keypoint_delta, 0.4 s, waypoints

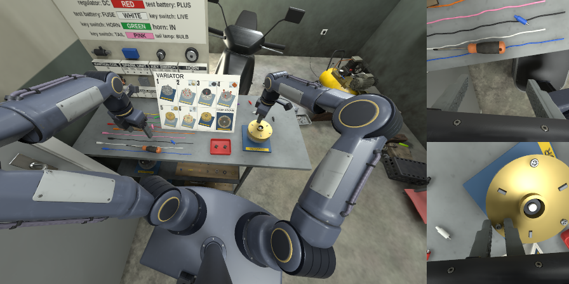R 242 568 484, 0 100 0, -55 0 -84, 16. L -298 474 336, 0 100 0, 95 0 -32, 80. Base. Head 17 59. Camera 675, 0 85 52, 100 0 0

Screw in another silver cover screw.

R499498500489500499512500498 L500500500501499499501499500 B500500500
